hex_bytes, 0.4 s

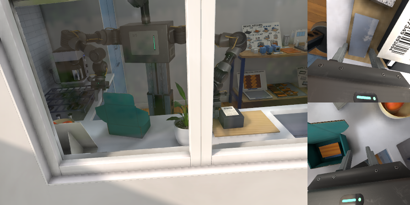R -400 581 1314, -12 94 -32, -94 0 34, 40. L 334 756 1308, 0 100 0, 7 0 -100, 63. Base. Camera 779, -4 43 90, 100 9 0

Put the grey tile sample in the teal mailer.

800800800800800800A1E8017FD8057F78057FED29800800800
